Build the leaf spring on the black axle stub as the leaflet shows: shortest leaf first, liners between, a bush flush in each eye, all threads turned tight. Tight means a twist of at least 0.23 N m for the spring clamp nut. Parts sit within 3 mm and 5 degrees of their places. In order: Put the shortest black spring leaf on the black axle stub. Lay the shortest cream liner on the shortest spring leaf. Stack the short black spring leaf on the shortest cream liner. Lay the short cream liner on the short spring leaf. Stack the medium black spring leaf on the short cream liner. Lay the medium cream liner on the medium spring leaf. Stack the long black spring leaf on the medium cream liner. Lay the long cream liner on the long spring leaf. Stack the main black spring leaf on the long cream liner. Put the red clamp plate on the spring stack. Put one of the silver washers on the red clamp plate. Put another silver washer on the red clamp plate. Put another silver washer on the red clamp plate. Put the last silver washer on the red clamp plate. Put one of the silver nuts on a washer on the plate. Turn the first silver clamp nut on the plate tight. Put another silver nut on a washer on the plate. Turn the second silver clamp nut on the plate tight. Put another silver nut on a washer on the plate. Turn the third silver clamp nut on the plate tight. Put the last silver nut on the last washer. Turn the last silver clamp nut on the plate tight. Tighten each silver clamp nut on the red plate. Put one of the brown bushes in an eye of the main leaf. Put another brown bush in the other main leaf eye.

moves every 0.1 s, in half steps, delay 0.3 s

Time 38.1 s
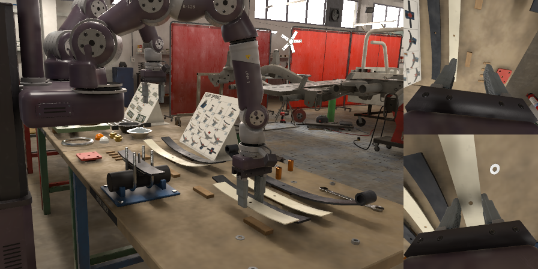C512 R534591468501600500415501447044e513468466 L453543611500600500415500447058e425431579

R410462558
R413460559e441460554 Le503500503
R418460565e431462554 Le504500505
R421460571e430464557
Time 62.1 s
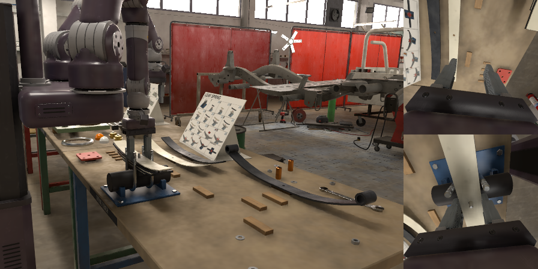C512 R453581523500600499415500447045e451454514 L453543611500600500415500447058e425431579

R500500497499500498514
hold
hold
R499498498
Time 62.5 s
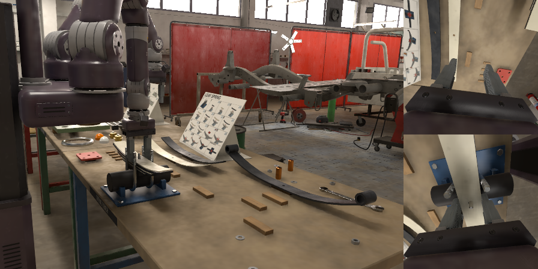C512 R453581523500600499415500447045e450454513 L453543611500600500415500447058e425431579

R499494498 L502498499
R499470498 L511496504
R503444497 L523500509
R519426497 L540530516
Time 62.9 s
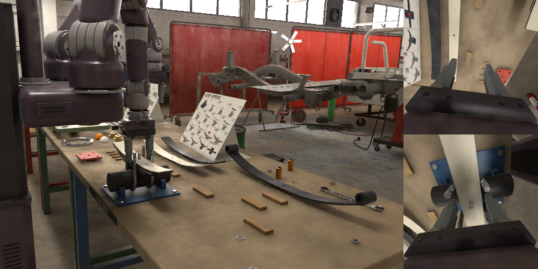C512 R453581524501600499415500447059e450454512 L453543611500600500415500447058e425431579

R537422494 L552566521500500500503
R570438493501500502500 L559586526
R596460489 L560590527
R608470476 L562588529
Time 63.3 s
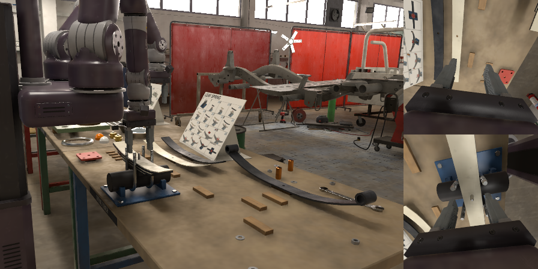C512 R455569523501600499415500447059e452442505 L459547614500600500415500447058e431438584

R604472461 L560586527
R597470444499500496500 L559588526
R590470433 L559588526
R587470426 L557588527503500497503
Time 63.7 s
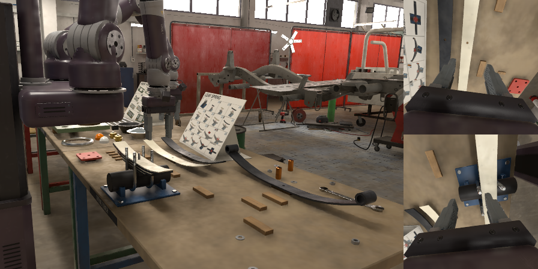C512 R475561521499600500415500447059e463437497 L472565621499600499415499447061e442457591

R583470421 L556584526
R584470423 L544574520
R586468429 L529560512
R591468438 L514534507
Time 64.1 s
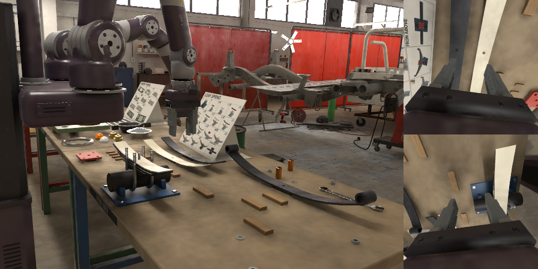C512 R491556509500600501415500447059e469434489 L483581626499600499415499447063e448474594

R594468443
R598468445
R598470448
R583474455499500498500
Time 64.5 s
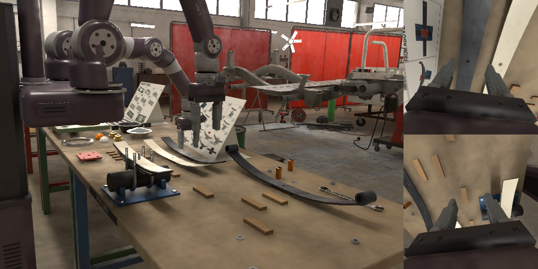C512 R511549494500600501415501447059e477432477 L490594629500600500415499447064e451491594

R562480465
R533488480
hold
hold
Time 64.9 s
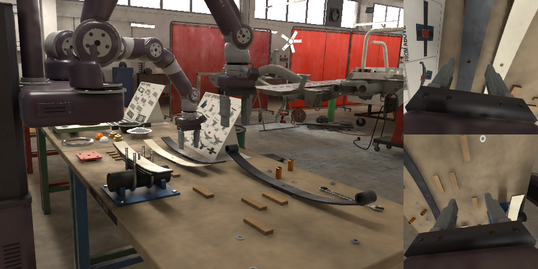C512 R529543485500600501415500447059e484433472 L490594629500600500415500447064e451491594

hold
hold
hold
hold
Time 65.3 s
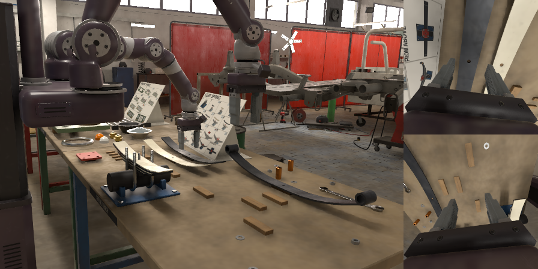C512 R532542483500600500415500447059e485433471 L490594629500600500415500447064e451491594

R499498498 L499498498
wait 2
L501518502500500500493
L504536505
L503542503
L501532502
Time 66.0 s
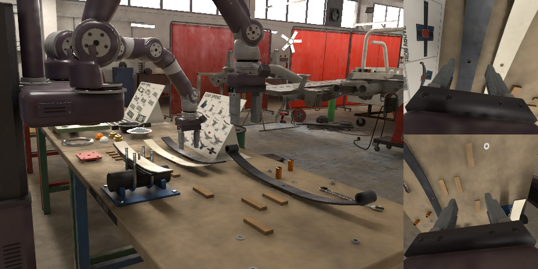C512 R532542483501600500415500447059e485433471 L490594629500600500415500447064e451491594

L499518498
hold
hold
hold
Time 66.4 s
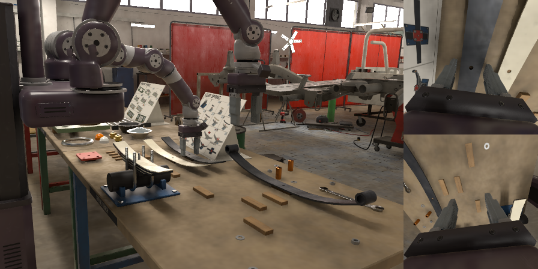C512 R532542483501600500415500447059e485433471 L491602630500600500415500447057e450502594

L497498500499498498460
L497498500499498498460
L499498498500500500460
L500498500502500499490
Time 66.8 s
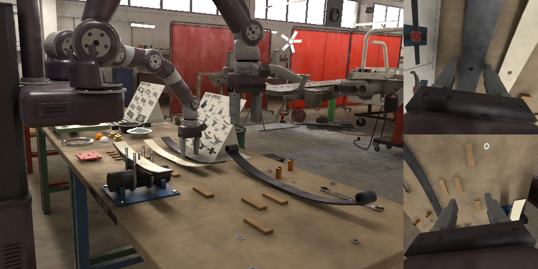C512 R532542483501600500415500447059e485433471 L491602630500600500415500447055e450501594

L499498498502500499490
L499498498500500500490
hold
hold
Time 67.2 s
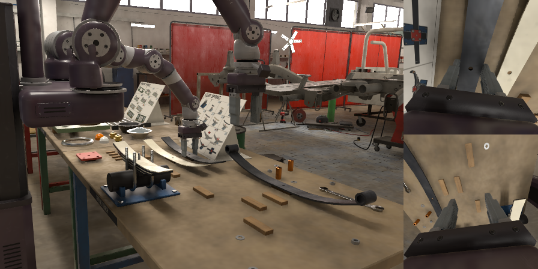C512 R532542483501600500415501447059e485433471 L491602630501600500415500447045e450501594

hold
hold
L499470498
L499440498
L500404494
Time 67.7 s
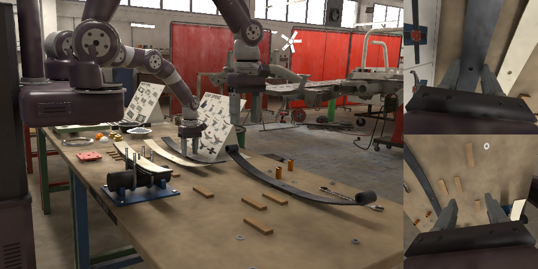C512 R532542483501600500415500447059e485434471 L491603630500600499415500447045e450502594

L492386475
L482398445
L470430415
L462456398
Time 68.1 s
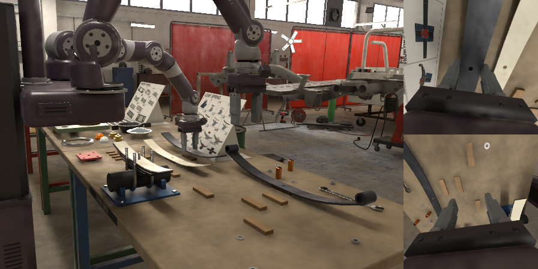C512 R532542484500600500415500447059e485433471 L490591629500600500415500447045e451484593

L464462394
L463466392498502501500
L461468393
L461468393
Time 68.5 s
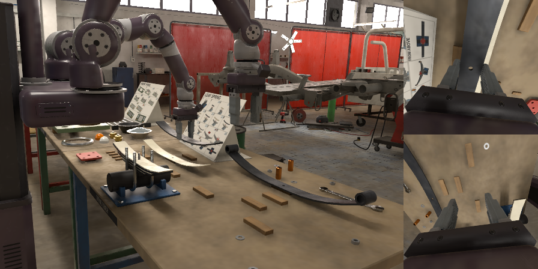C512 R532542483501600500415500447059e485433471 L484580611501600500416501446045e451464585

L460468392
L461468393
L461468393
L461468393
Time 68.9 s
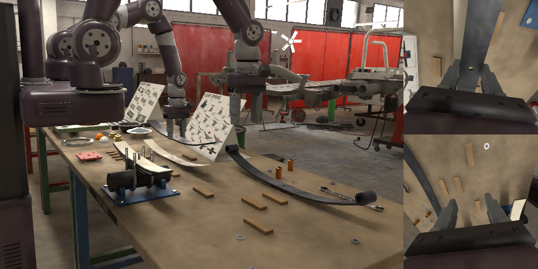C512 R532542483500600500415500447059e485433471 L477575590501600500415501447045e452453574

L461470396
L461470396
L460470395500502500500
L459476393
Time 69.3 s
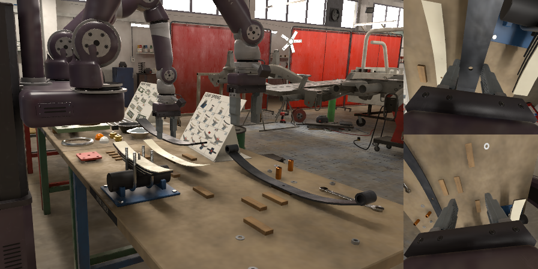C512 R532542483500600500415500447059e485433471 L470571570501600500416501446045e451447563

L460480395501504502500
L461484396
L464488399
L471496417
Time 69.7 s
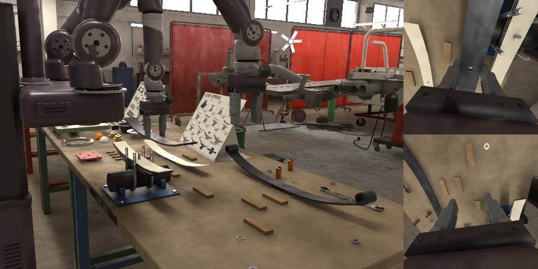C512 R532542483501600500415500447059e485434471 L461567546501600500416501446045e450440543

L478500440
L487498469
L494494490
hold
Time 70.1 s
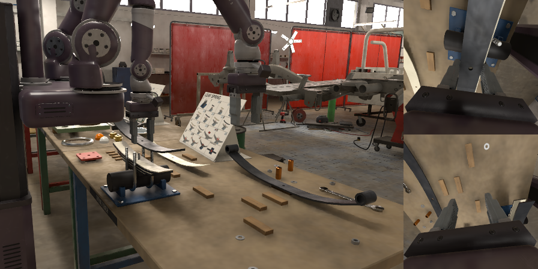C512 R532542483500600500415500447059e485434472 L454567526500600501415501447045e447441527

hold
L499500498
L499508498500498497500
L499512498
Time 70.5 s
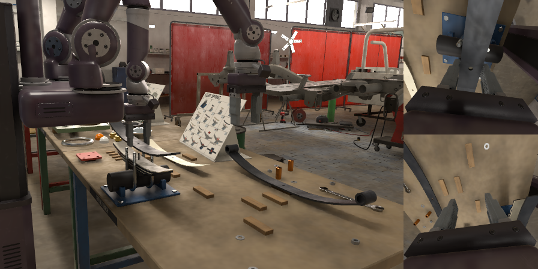C512 R532542483501600500415500447059e485434472 L454567524500600500415500448045e445441526

L497514500
L496514501
L496514501
L496516501
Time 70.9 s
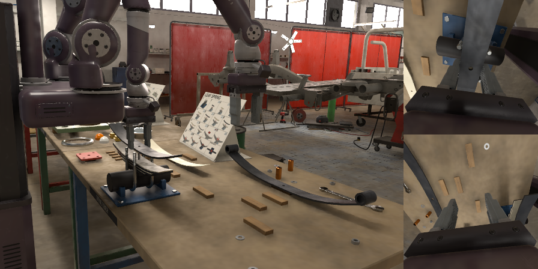C512 R532542483501600500415500447059e485434471 L454570524501600500415501447045e445444526

L496520501
L498518501
L497512500
L497504500
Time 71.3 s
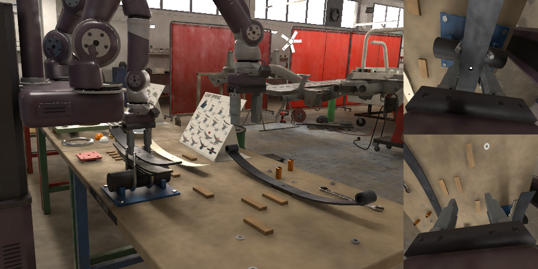C512 R532542483501600500415500447059e485434472 L454575524501600500415501447045e446448525

Le478502508
Le478500508
Le481500506
hold
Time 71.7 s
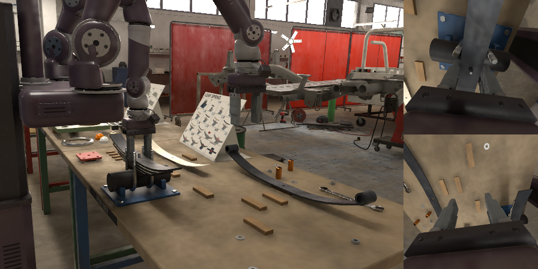C512 R532542483501600500415501447059e485434472 L454579524501600500415501447045e446452526

hold
L496504501500500500513
hold
hold
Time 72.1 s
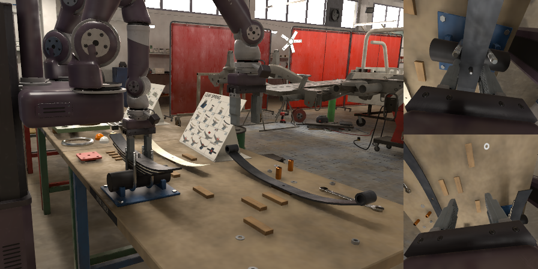C512 R532542483501600500415500447059e485434472 L454579524501600500415501447045e446452526

hold
L497494500
L497472500
Re500498500 L497448503e455456515
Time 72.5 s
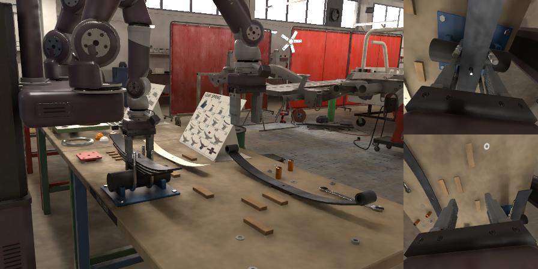C512 R532542483501600500415500447059e485434472 L454579524501600500415501447058e446453526

L502434517e444446530
L506434537e453448540
L513458568e480468554
L520490591500498500500
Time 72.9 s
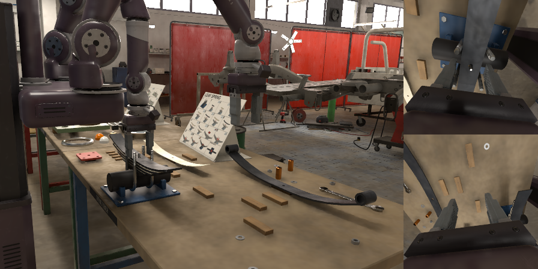C512 R532543483501600500415500447059e485434472 L454574524501600500415501447058e442448527

L522508605
L520514607501498502503
L517522606
L513530605
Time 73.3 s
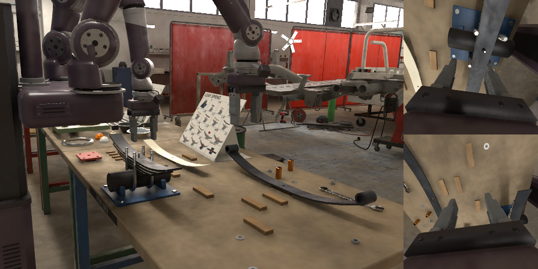C512 R532542483501600500415501447059e485433472 L457565536501600499415501447058e437442538

L513536605
L515538603502498499500
L515538603
L516536602
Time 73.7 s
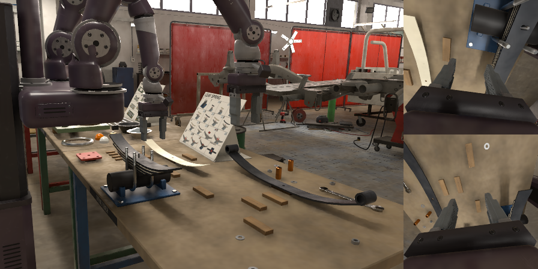C512 R532542483501600500415501447059e485433472 L462571560500600499416500446061e442449557

L518536603
L518536603504498499503
L518536603
L516538602
